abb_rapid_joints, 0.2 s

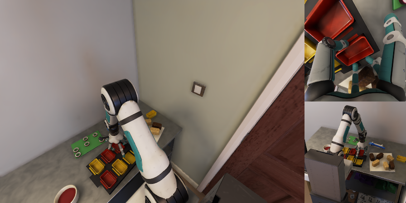R joints 8 38 112 2 30 74, 542 -61 45, 0 1 -100, 12 -99 -1, 64, tips 0 -40 147, 98 -32 141, 23 32 146, -23 33 146, -98 -32 140. Torso joints 727. Base. Camera 4 125 866, 55 -56 -62, -71 -70 0
MoveAbsJ [7.7,38.0,112.0,1.6,29.8,74.2], vmax, fine, tool0;
g_MoveTo 63.9;
Set_thumb [0.0,-40.3,146.7];
Set_index [97.7,-31.6,140.6];
Set_middle [22.7,32.5,146.3];
Set_ring [-23.2,32.5,146.1];
Set_little [-98.0,-31.7,140.4];
Set_torso [727.0];
Set_base [0.0,0.0,0.0];

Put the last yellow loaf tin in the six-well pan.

MoveAbsJ [8.6,34.4,112.3,1.5,33.1,73.6], vmax, fine, tool0;
g_MoveTo 66.9;
Set_thumb [0.0,-42.0,146.2];
Set_index [107.5,-35.2,133.5];
Set_middle [24.5,34.8,146.3];
Set_ring [-25.2,34.9,146.0];
Set_little [-107.1,-34.7,134.3];
Set_base [0.0,0.1,0.0];
